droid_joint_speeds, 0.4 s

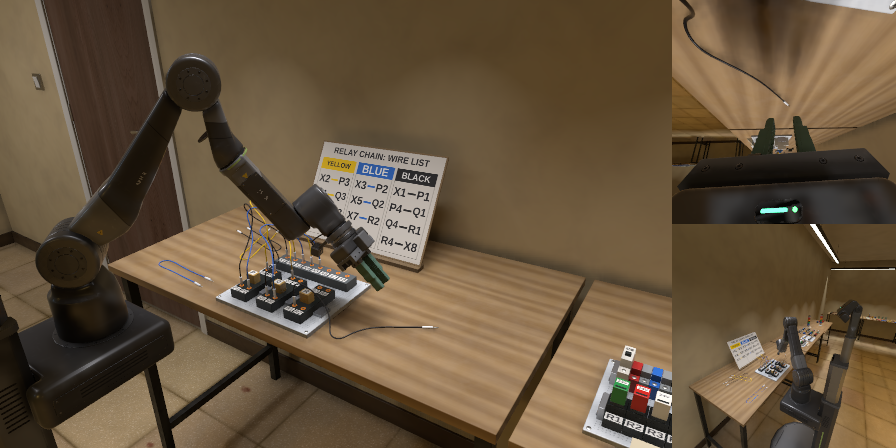R joints 41 49 96 -91 25 -59, 479 -483 103, 13 -66 -74, 98 20 0, 26. Torso joints 473. Base. Camera -372 -1022 677, 73 56 -39, 59 -80 -5

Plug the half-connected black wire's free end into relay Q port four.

[0.28, 0.13, -0.04, -1.37, -0.09, 0.93, 0.77, 0.000, 0.000, 0.000, 0.000]
